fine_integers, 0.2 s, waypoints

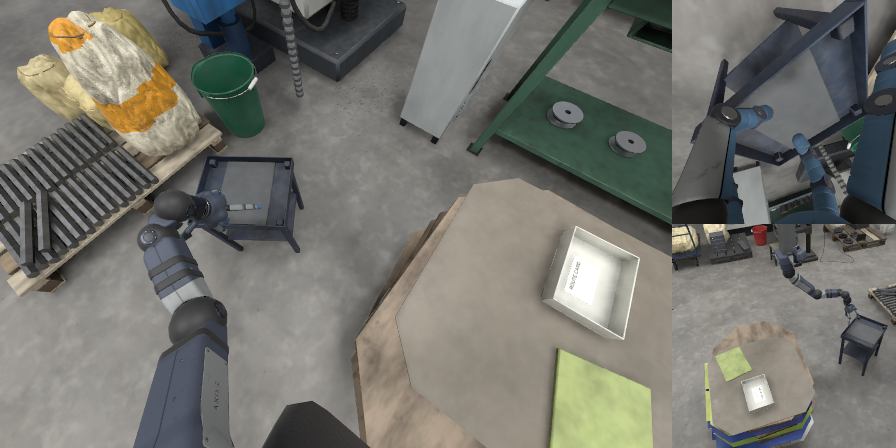R 289 503 512, 27 28 -92, 68 62 39, 38, tips 0 -28 147, 115 0 129, 0 26 147, -114 0 130. Base. Camera 246 32 1175, 30 21 -93, 57 -82 0
28904,50260,51154,11916,26995,5579,3830,0,-2809,14668,11456,10,12923,-11,2621,14678,-11386,41,12989,0,0,0

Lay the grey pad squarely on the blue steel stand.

28002,49727,52687,10314,27474,6598,3646,0,-2602,14655,11380,-49,12959,-10,2608,14682,-11568,48,12813,2,-11,-1
